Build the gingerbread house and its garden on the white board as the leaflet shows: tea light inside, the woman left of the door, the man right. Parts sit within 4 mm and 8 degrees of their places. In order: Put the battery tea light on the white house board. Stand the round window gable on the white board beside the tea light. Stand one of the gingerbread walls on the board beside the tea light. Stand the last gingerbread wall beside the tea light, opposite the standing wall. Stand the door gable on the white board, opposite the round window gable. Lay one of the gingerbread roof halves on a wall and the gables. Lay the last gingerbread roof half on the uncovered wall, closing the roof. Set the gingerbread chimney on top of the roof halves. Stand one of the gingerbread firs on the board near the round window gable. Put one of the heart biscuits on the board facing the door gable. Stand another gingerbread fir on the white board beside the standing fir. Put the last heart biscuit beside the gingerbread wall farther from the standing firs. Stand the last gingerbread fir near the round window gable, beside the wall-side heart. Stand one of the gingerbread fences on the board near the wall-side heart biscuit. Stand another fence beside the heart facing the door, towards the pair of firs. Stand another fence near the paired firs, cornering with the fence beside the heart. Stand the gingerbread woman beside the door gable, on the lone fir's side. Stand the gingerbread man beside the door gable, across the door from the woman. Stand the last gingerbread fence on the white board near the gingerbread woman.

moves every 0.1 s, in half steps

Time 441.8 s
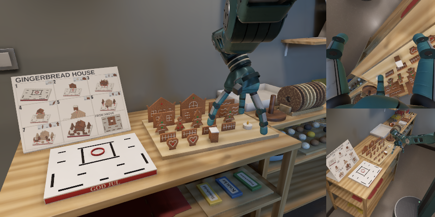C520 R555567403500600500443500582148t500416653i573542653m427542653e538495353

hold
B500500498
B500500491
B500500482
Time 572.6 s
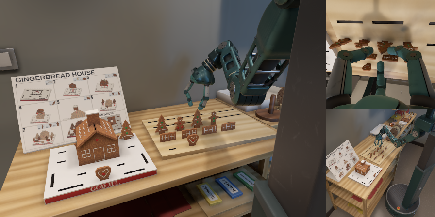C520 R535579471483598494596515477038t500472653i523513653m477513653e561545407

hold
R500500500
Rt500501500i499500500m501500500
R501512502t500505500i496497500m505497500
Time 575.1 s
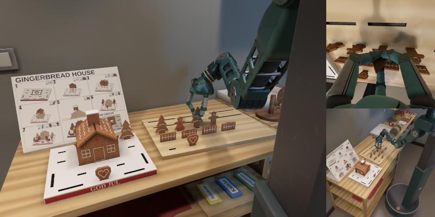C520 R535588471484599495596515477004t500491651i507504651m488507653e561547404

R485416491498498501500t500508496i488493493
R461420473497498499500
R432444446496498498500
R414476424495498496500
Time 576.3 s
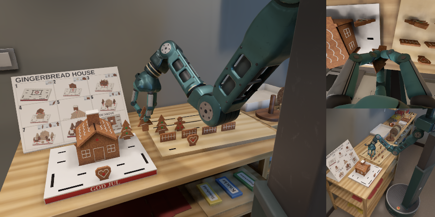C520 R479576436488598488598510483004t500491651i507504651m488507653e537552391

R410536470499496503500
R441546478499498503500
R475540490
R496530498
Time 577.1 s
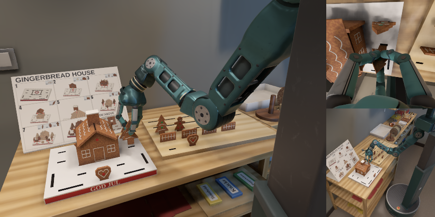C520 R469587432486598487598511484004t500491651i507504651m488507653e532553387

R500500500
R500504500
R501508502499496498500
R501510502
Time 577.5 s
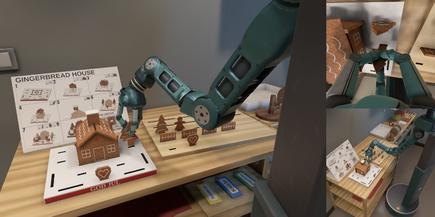C520 R469588432487598486598511486004t500491651i507504651m488507653e532553387

R501510502499498498500
R500510500
R500510500
R500510500
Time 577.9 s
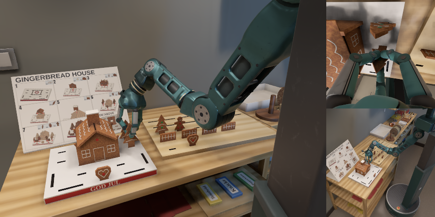C520 R469590432488598486598510486004t500491651i507504651m488507653e532553387

R500512500
R500512500
R500512500
R500508500
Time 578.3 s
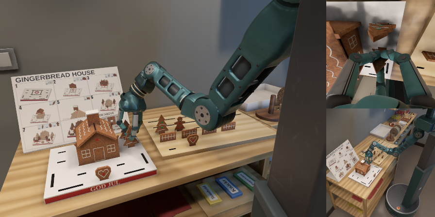C520 R469593432488598486598510486004t500491651i507504651m488507653e533553387

hold
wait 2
R500498500t500503497i493496495m512493493
Rt500496500i502501499m503498497
Rt500491501i508505501m497502499
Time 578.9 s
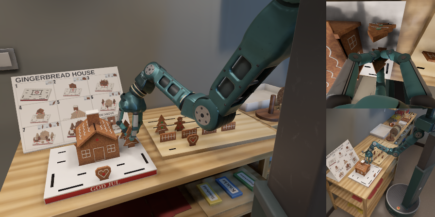C520 R469593432488598486598510486006t500490651i508504651m487507653e533553387

Rt500491502i509505501m497502499
Rt500492502i509505502m497502500
Rt500497501i504502501m498501500
hold
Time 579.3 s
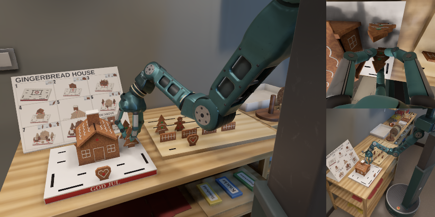C520 R469593432488598486598510486022t500481653i517510652m484509653e533553387

R500486500t500495500i504503500m495503500
R500464500t500494500i505503500m494503500
R500444500
R502436499
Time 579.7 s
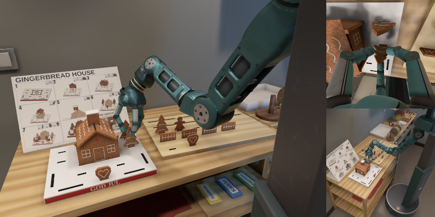C520 R469586432488598486598510486032t500475653i521512653m479512652e532552388

R517446504502500499500
R541466512503502498500
R573488518504504495500
R600502519506504494500
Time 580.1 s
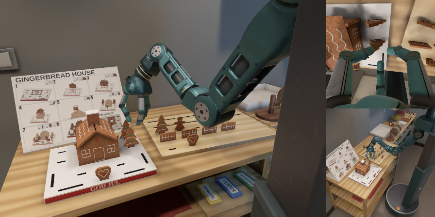C520 R477578434489599489598509485034t500475653i522513653m478513652e534552389

R614510515507504493500
R618510510507506493500
R619510500506506491500
R619510493507504488500
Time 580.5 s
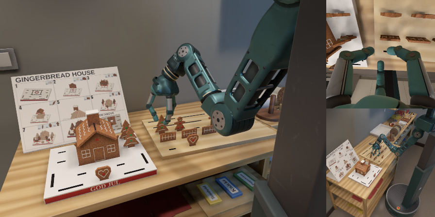C520 R502580437493600495598506481034t500475653i522513653m478513652e546558385

R612516486507504488500
R604524481506504491500
R576536482503504493500
R540546489501502494500
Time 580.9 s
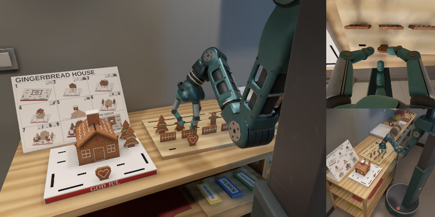C520 R524585434498600500598502478034t500475653i522513653m478513652e555562376

R514538496
R503518498
R500504500
hold
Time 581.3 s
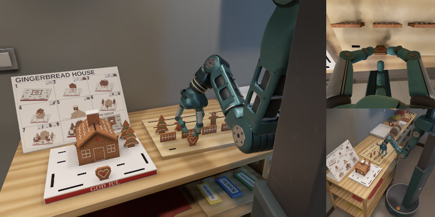C520 R526590433500600500598500478034t500475653i522513653m478513652e556563373

Rt500502500i499499500
R500508500t500506500i495497500m504498500
R498518501503500501500
R500526500t500506500i495497500m504497500
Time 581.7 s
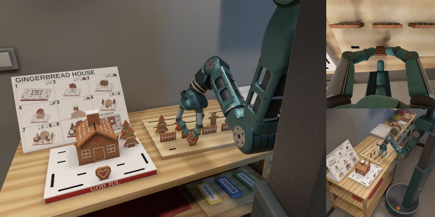C520 R526592434500600500598500478026t500479653i519511653m481511653e556563372

R500528500t500506500i495497500m505497500
R500520500t500506500i495497500
Rt500506500i495497500m505497500
Rt500506500i495497500m505497500
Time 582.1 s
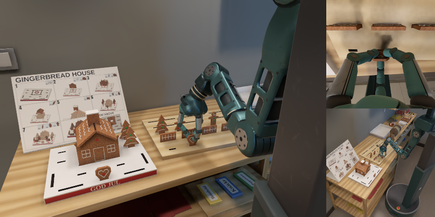C520 R526596434500600501598501478014t500486653i513508653m485508653e556564370

R500500500t500506500i495497500m505497500
Rt500502499i494497499m501500499
Ri494496499m500500499
Rt500502499i496497499m503498499
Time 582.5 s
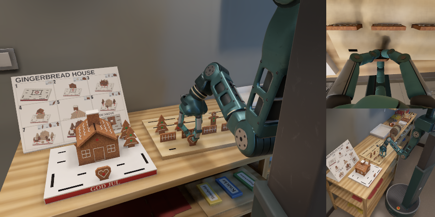C520 R526596434500600501598501478008t500490653i508505653m486508653e556564370

Rt500507497i494497496m509495496
Rt500511496i490494493m514492493
Rt500512494i486492490m517490490
hold
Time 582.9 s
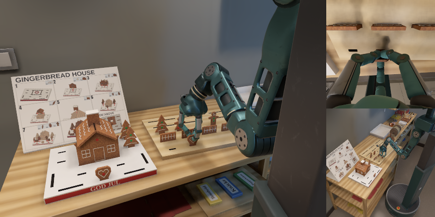C520 R526596434500600501598501478003t500493652i507504652m487508653e556564370

hold
R500476500i488493492m516491491
R497452502
R483444513
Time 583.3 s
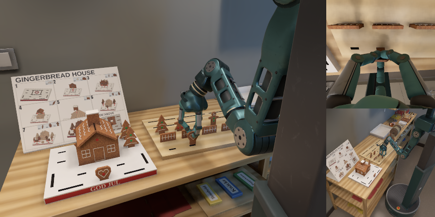C520 R525591434500600501598501478003t500493652i506504652m487507653e556563372

R462444526497500499500
R436440538494500499500
R416434544493498497500
R407430540
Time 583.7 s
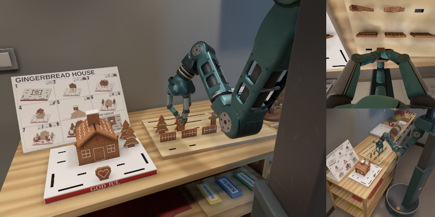C520 R513578441501600498598499479003t500493652i506504652m487507653e548557387

R404430532497500499500
R401430523496502500500
R398430515496500500500
R394436505
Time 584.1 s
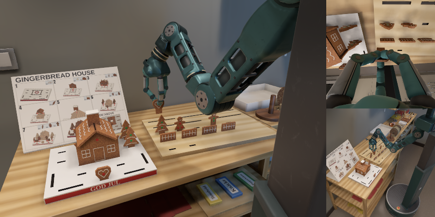C520 R492563446502600495598497479003t500493652i506504652m487507653e533545400

R391442500498500501500
R389448493498500501500
R386454485498498501500
R385464476498498501500
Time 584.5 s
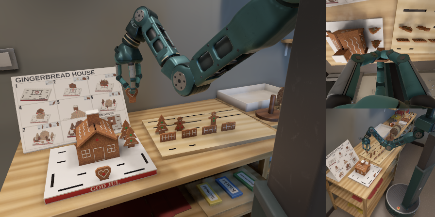C520 R467552444502600493598496479003t500493652i506504652m487507653e517533403

R385472469
R386480459500498500500
R388486450
R392492443501498502500
